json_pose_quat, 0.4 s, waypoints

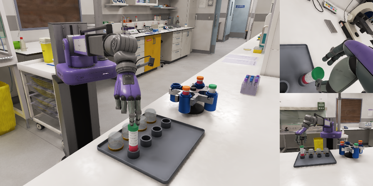R 806 -85 151, 0 1 -100, 90 -44 -1, 44, tips 15 18 122, 24 77 123, 6 77 123, -9 31 78, -19 32 70. Base. Camera 1284 -375 454, -78 51 -37, 55 84 0
{"arm": {"position": [0.806, -0.085, 0.151], "rotation": [0.004, -0.848, -0.531, 0.000], "gripper": 0.044, "thumb": [0.015, 0.018, 0.122], "index": [0.024, 0.077, 0.123], "middle": [0.006, 0.077, 0.123], "ring": [-0.009, 0.031, 0.078], "little": [-0.019, 0.032, 0.070]}, "base": [0.000, 0.000, 0.000]}

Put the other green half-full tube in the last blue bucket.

{"arm": {"position": [0.807, -0.087, 0.122], "rotation": [0.001, -0.848, -0.530, 0.000], "gripper": 0.045, "middle": [0.006, 0.076, 0.123], "ring": [-0.009, 0.031, 0.077], "little": [-0.018, 0.032, 0.070]}}
